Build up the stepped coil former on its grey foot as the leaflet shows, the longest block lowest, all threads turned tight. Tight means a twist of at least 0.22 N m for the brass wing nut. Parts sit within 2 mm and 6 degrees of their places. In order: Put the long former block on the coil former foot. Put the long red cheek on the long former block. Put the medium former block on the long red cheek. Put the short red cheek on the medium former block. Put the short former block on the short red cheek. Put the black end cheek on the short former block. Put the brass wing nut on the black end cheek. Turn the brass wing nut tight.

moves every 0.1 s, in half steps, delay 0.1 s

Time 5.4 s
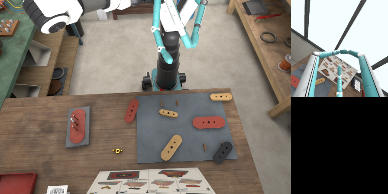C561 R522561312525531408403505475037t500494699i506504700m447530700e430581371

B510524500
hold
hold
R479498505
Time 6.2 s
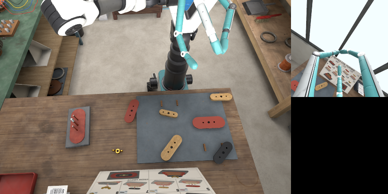C561 R531561308525531408403505475037t500494699i506504700m447530700e438583370

hold
hold
hold
hold
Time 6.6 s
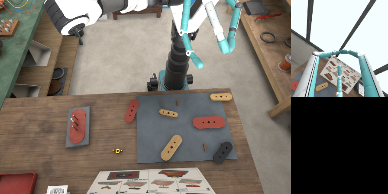C561 R534561309525531408403505475037t500494699i506504700m447530700e440582369

hold
hold
R500496494499498504500
R498496484499498507500
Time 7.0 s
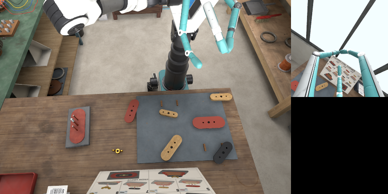C561 R533561309525531408403505475037t500494699i506504700m447530700e439582369

R497506477504500513500
R497518475513504518500
R500526477520508525500
R503528480527510529500
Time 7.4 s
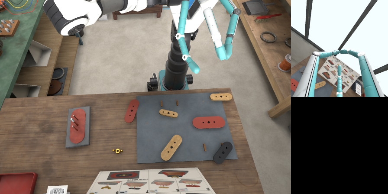C561 R532562305523535409403499475037t500494699i506504700m447530700e440582368

R504528484530512532500e546458481
R505532486532512531500e544444492
R505534486530514532500e538434504
R505536486530514532500e538430509
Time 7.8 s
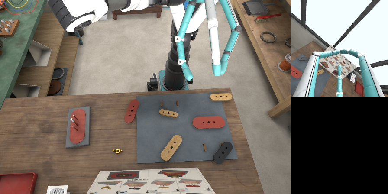C561 R531569302510553416403486480037t500494699i506504700m448530700e448574365

R504542484532514533500e543430511
R504548484533512532500e547436509
R504556484532512531500e550442506
R504564484532512531500e555448503
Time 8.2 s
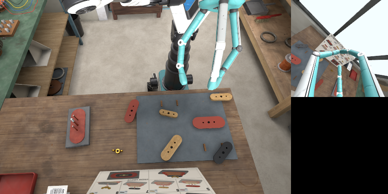C561 R530578299491568427406470484037t500494699i506504700m448530700e457562366

R504578482530512532500e559452502
R504592482529512531500e564458501
R503608480526510528500e559478491
R500620483520508522500e545506477
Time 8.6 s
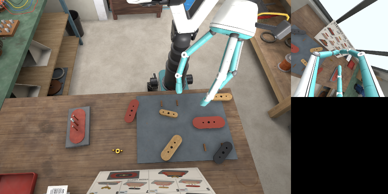C561 R530592297473577442412456483037t500494699i506504700m448530700e467553367

R498628484513504515500
R498632487507502510500
R497632492504500504500
R498630493
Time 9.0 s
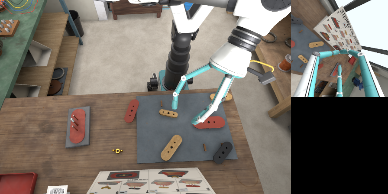C561 R528617294461578452417448482037t500494699i506504700m448530700e474558361

R499630496501498501500
R500630497
R503632497
R501632499500498500500
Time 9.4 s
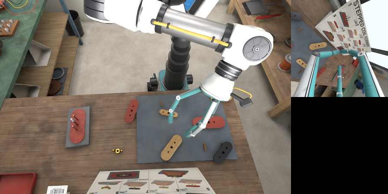C561 R528637293461579452417447481037t500494699i506504700m448530700e473565357

R501632499e507562473
R500632500500498500500e508564474
R501630499500498500500e505574474
R501628501
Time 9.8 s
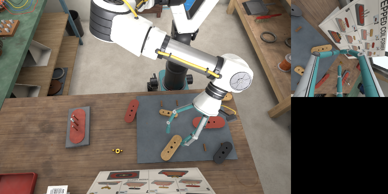C561 R528660292461578452418447480037t500494699i506504700m448530700e475576352

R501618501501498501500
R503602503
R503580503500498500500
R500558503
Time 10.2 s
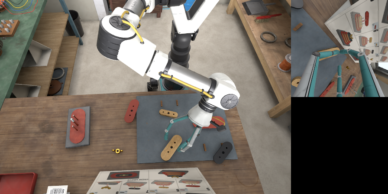C561 R528682292461579452418446479037t500494699i506504700m448530700e478588348

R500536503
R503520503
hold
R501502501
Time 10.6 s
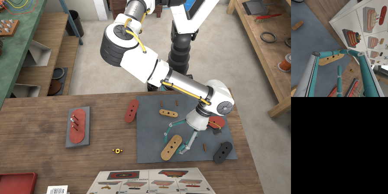C561 R528690292461579452418447479037t500494699i506504700m448530700e479593346

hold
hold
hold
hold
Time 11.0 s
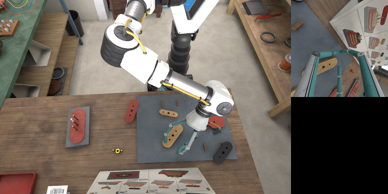C561 R528691291461579452418447479037t500494699i506504700m448530700e479593346

R506490520
R510486538
R516492558
R517502566
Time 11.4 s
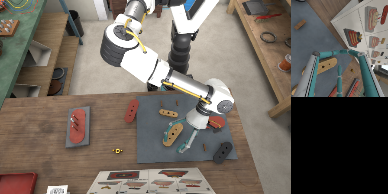C561 R528690294461579452418447478037t500494699i506504700m448530700e478593347

R515508554501502501500
R509506534
R504502515
R502500507
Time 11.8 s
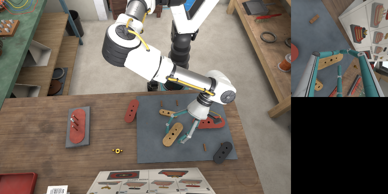C561 R530691303461579452418447479037t500494699i506504700m448530700e480593346

hold
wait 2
R501502504
R503504508
R504508513500498500500
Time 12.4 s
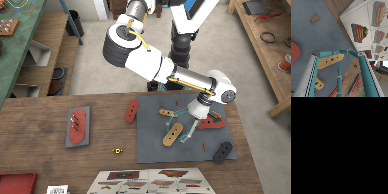C561 R530691304461579453418447479037t500494699i506504700m448530700e480593346

R504510515
R505518521
R505526524500498503500
R503528520
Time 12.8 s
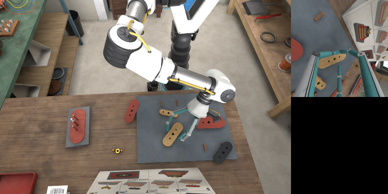C561 R531694306461579452418447478037t500494699i506504700m448530700e481595346

R503526511
R501520504
R501514501
R501506501
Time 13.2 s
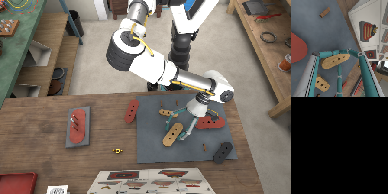C561 R531698308461578452419446478037t500494699i506504700m448530700e482597345

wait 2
Rt500503500i497498500m502499500
Rt500504500i496498500m504498500
Rm504498500
Rm504498500
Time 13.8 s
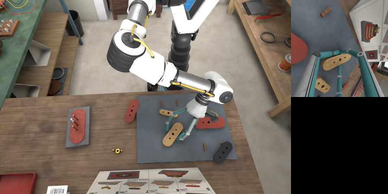C561 R531699308461578452419446478034t500495700i505504700m449529700e482598345

Ri497497499m504497500
Rm504497500
Rm504497500
Rt500503499i496497498m501499500
Rt500507497i491494495m507496499
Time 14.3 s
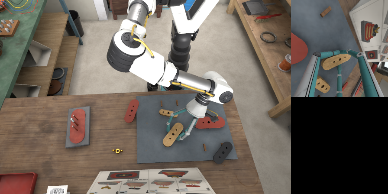C561 R531699308461578452419446478030t500495700i505504701m454526700e482598345

Rt500508497i489493495m508495499
Rt500509496i488492494m510494499
Rt500510496i487491494m511494499
Rt500511496i486490494m513493499
